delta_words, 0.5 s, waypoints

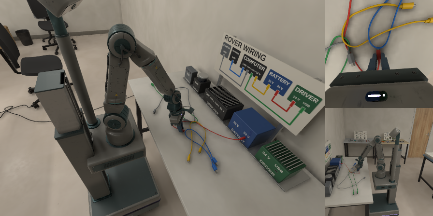R 139 722 623, 30 95 -13, -38 -1 -92, 11. Base. Camera 1540, 3 67 74, 100 -4 0

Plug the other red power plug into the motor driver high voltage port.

R left 25 up 43 away 17 tipaway 2 ccw 4 tipleft 5 close 11 B500500500
